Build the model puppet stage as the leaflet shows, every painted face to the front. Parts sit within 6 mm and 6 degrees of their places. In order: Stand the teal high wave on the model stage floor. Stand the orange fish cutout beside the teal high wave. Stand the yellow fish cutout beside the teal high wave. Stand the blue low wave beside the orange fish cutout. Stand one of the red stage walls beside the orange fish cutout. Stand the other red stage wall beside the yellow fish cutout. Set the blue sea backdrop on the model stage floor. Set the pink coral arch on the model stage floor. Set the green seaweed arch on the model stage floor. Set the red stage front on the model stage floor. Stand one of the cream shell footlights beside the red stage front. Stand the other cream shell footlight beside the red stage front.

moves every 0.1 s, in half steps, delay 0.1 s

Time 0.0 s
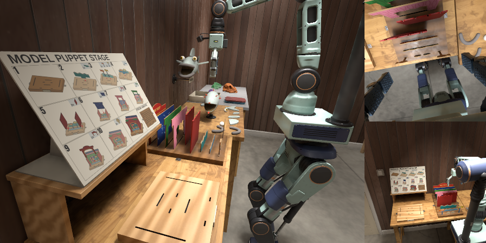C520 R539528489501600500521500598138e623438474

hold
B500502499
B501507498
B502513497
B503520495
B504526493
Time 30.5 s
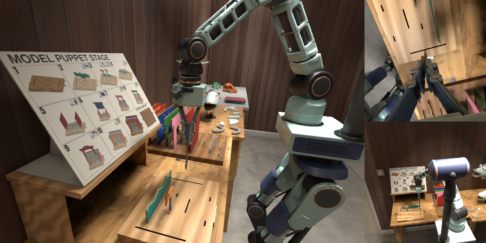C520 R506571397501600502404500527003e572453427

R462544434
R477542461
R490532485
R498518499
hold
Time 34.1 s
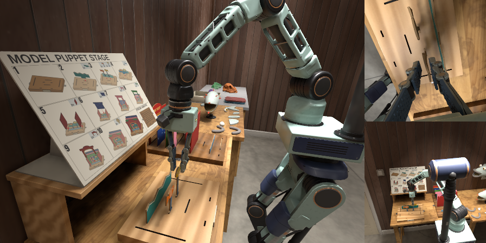C520 R500583383500600501404500527020e563461420

R537480585
R542482598500500500500e549454542
R545484601
R547486604
R547488604
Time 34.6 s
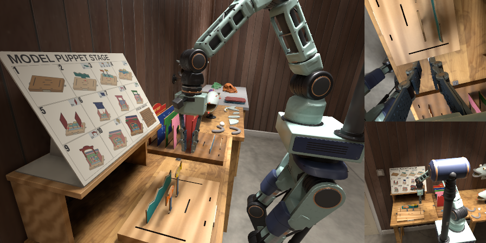C520 R510578404500600501404500527020e573452430

R547492604
R549500604
R547510604
R547516602
R545522601
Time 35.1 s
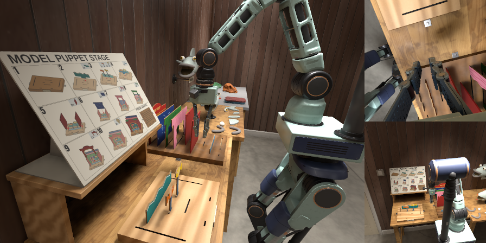C520 R523577432500600500404500527020e585445440

R545524603502500501500
R545524603
R545524601
R543528601
R543538596
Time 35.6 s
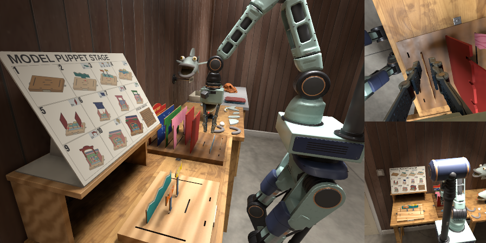C520 R537584462500600500404500527020e589444452

R537550586
R528552565
R517546538
R507530514
R501514502
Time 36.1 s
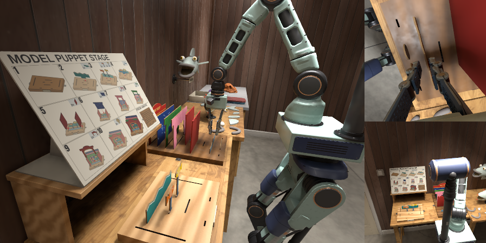C520 R544596479500600500404500527020e584450463

hold
hold
R499510502
R499524502
R498540501
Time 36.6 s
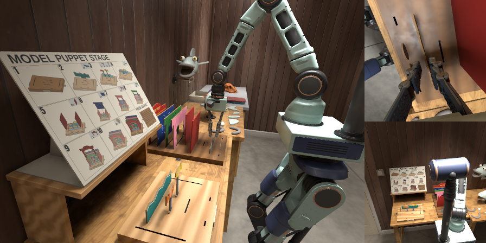C520 R544598480500600500404500527020e582451464

R498548501
R498538499
R500524500
R500512500
hold
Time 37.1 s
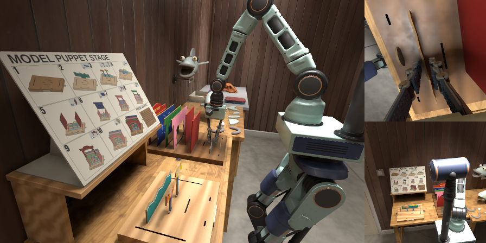C520 R544607480500600500404500527020e575456467

hold
R500498500500500500480
hold
hold
hold
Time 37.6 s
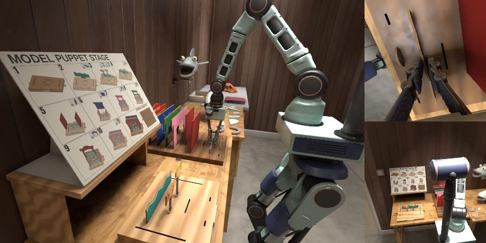C520 R544608480500600500404500527004e575457467

hold
hold
hold
hold
R500488500
R500474500
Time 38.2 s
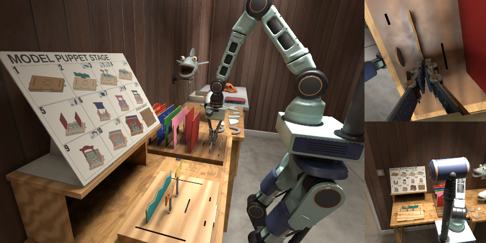C520 R544608480500600500404500527003e575457467

R499462498
R497458489
R489466462
R479476432
R470482409
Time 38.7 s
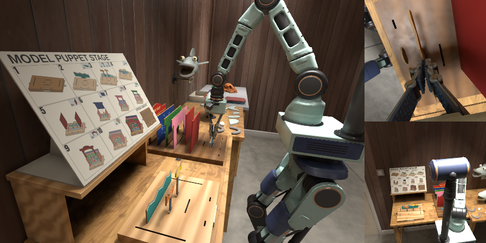C520 R543599476500600500404500527003e581451462

R465482398e490492437
R466484396498500499500e489494439
R464484393
R464484395
R466484396
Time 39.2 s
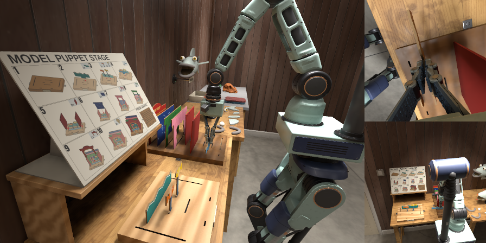C520 R533594447501600501404500527003e578449443

R466486396
R464486393
R465486391
R466488394
R466490396
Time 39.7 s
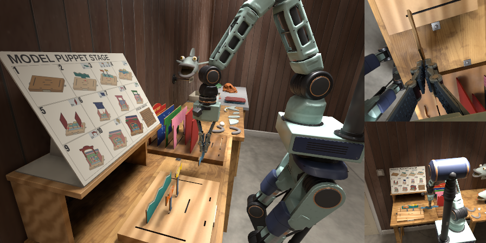C520 R524590421501600501404500527003e576450433

R466490396
R464490393
R464494395
R462502395
R463514399
